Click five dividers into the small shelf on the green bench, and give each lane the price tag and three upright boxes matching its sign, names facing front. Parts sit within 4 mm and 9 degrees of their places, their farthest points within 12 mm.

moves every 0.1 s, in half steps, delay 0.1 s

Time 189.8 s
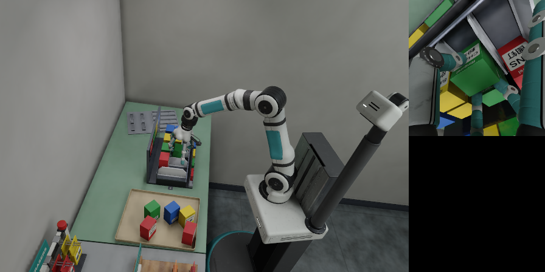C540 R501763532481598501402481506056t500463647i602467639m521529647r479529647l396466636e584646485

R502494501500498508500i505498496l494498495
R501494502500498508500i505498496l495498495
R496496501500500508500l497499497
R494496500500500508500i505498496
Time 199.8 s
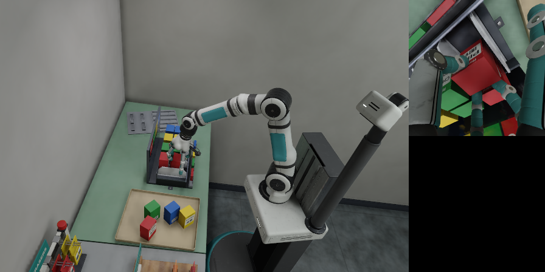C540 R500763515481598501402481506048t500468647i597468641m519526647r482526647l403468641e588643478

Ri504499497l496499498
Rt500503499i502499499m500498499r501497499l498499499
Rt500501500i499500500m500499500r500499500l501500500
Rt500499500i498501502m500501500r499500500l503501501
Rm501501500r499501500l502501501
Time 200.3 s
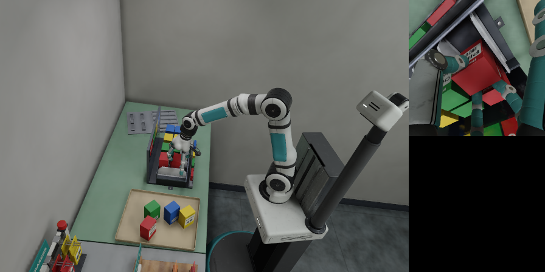C540 R501763515481598501402481506049t500468647i601467638m519526647r481526647l399467638e588643478

Rt500499500m501501500
Rt500499500m501501500r499501500
Rt500497500i499500500m502503500r498503500
Rt500496500m503503500r497504500
Rm502502500r498503500
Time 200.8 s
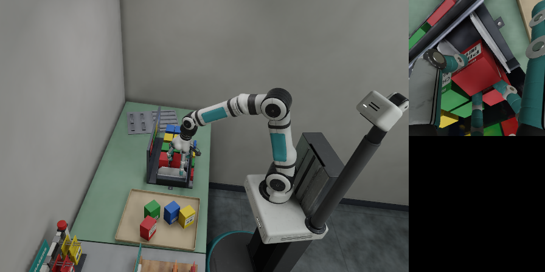C540 R501763515481598501402481506053t500466647i600468640m520528647r480528647l400468639e588643478

Ri501499499r499501500l499500500
hold
hold
hold
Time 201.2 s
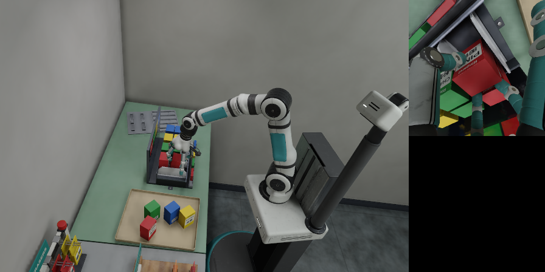C540 R501763515481598501402481506059t500462648i600467639m522530647r478531647l399467639e588643478

hold
R502498501501500502500i501500500
R502496501500498506500
R502492501501496510500
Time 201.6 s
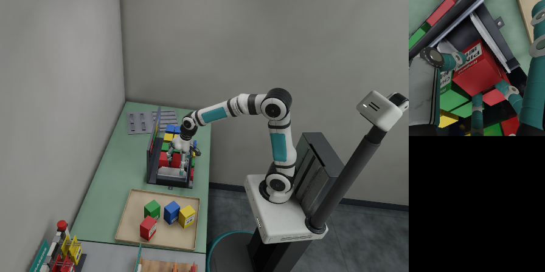C540 R501763515480598501402480506059t500462647i600467639m522530647r478531647l399468639e588643478

R497492503501498512500
R490494501501500510500
R488496501500500508500
R489496499500498508500
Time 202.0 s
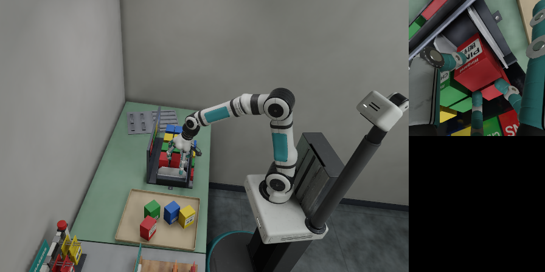C540 R499762515473596501404473505059t500462647i601467639m522530647r478531647l399468639e590642477

R492498500i505498496r500499500l495498496
R492498500t500501499i508498494l492497493
R494498502501500502500i508497493m500499499l491497492
R500494500i507498494l493497494
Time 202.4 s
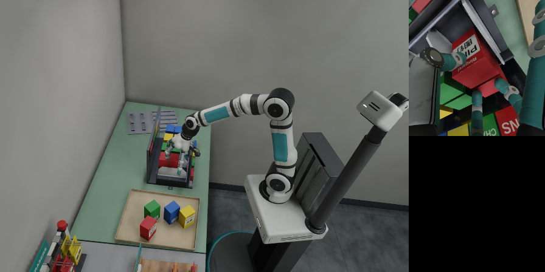C540 R497762515470595501405470504058t500463647i605466636m522530647r478530647l396466636e590642477

R508482500
R512466499500502500500t500499500m501501500r499501499
R514458492498506499500t500495500i504499496m503504500r497504499l499500499
R515458479495514497500t500493500m504506500r496505500l499500499
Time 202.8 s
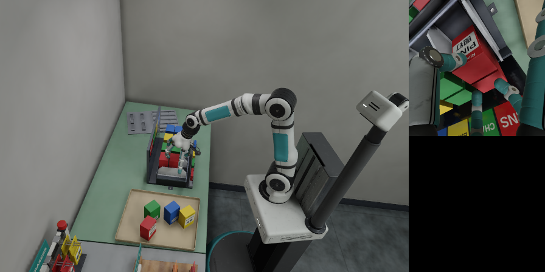C540 R497758515469595502405469505057t500463647i609464633m522529646r478530647l388463630e592641476

R520466453491532496500i504499496
R524476431484548494500
R527482418481560493500i504499496
R527488418481568493500
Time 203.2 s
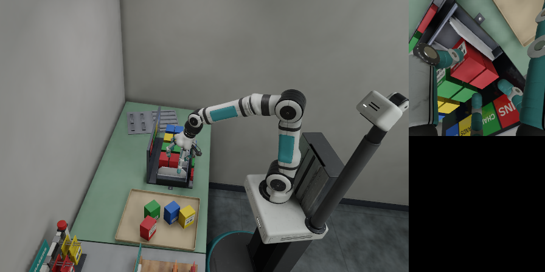C540 R501751506472596502408472527070t500456647i609465632m525535646r475534647l388463629e600639471

R526490420481572491500
R523492425481572491500
R523494427483574490500
R523496425483576490500
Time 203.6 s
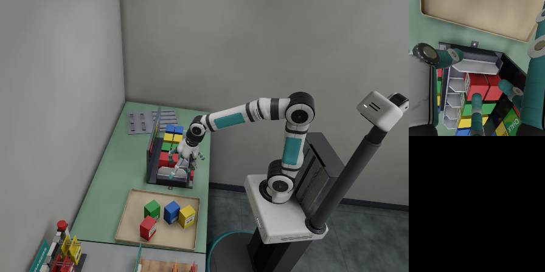C540 R507749487479598502437486576071t500456647i609465632m526535646r475535647l388463629e607638466

R523498425485578492500
R521500428487578491500
R521504426487580491500
R520510424487580491500
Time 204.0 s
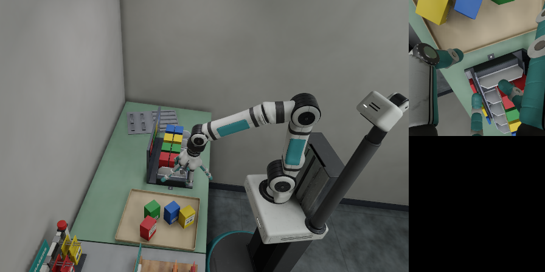C540 R512749473486599502481495598071t500456647i609465632m526535646r475535647l388463629e609638465

R521520426489578491500
R517530427491578490500
R517548433493578490500
R517568441495576491500
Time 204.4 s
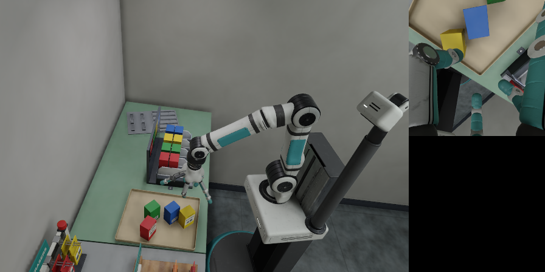C540 R516753456493600501538502593071t500456647i609465632m526535646r475535647l388463629e607638464

R515570458498562492500
R511558474498544494500
R507534490497524497500
hold
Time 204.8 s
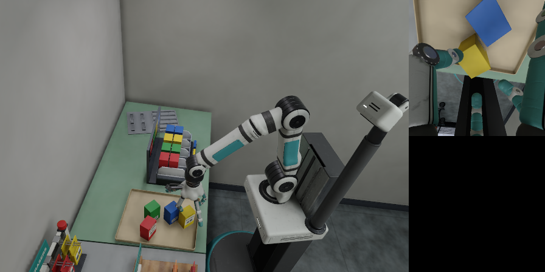C540 R519767446500600501575499567071t500456647i609465632m526535646r475535647l388463629e596640461

hold
hold
hold
hold
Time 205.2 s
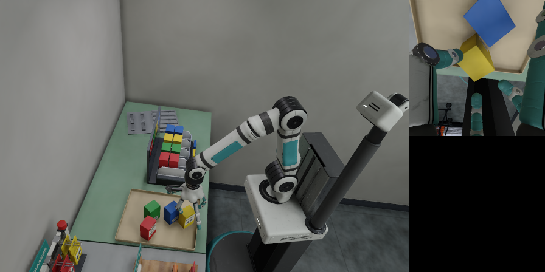C540 R519768446500600500577500564071t500456647i609465632m526535646r475535647l388463629e595640461

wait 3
R499516502501502502500
R499532502
R499536502
R501532502t500502500m499499500r502498500
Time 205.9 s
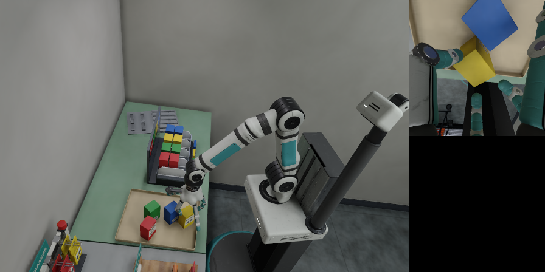C540 R519773446500600500578500563071t500456647i609465632m526535646r475535647l388463629e593640460

R502520501t500505500m497496500r503496500
R502508501r503496500
Rt500505500m497496500r503496500
Rt500501500m498496500r501499500
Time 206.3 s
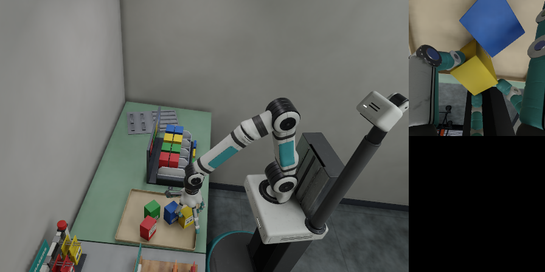C540 R518776446500600500578500563063t500460647i609465632m523532646r477532647l388463629e589642460

Rm497496500
R501500502t500504499i503499497m499499500r502497499l501500501
Ri501499499l503501503
Ri500499500r502496499l504501504
Ri499500500m499498499l505502504
Ri499500501l506502505
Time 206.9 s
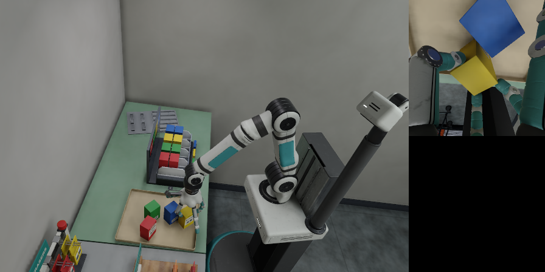C540 R518777446500600500578500563061t500461647i609464633m522531647r477531647l390464631e589642460

R502498501t500504499i499501501
R503492497i496502503l504501503
R504486491i498501502l503501502
R505488480i498501502
